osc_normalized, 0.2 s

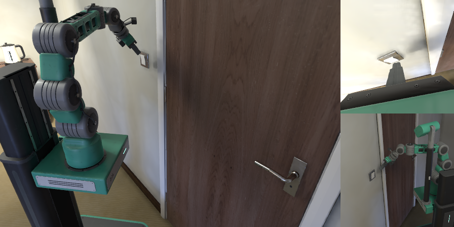R 159 514 1258, 27 63 -72, 66 -67 -33, 0. Camera 490 -664 1550, -11 87 -48, 99 13 0

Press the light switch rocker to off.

[-0.018, 0.012, -0.004, 0.000, 0.000, 0.000, 1.00]
